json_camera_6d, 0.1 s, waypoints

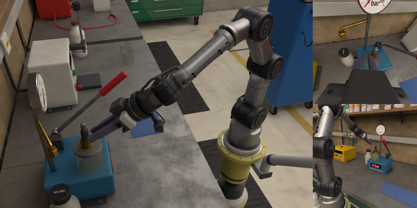R -162 78 750, -78 46 43, 8 -61 79, 20. Camera 781, 0 -79 -61
{"arm": {"position": [-0.162, 0.078, 0.750], "rotation": [-0.627, -0.645, -0.437, 0.077, -0.609, 0.789], "gripper": 0.020}}

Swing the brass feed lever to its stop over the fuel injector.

{"arm": {"position": [-0.169, 0.088, 0.726], "rotation": [-0.625, -0.638, -0.450, 0.049, -0.608, 0.792], "gripper": 0.015}}
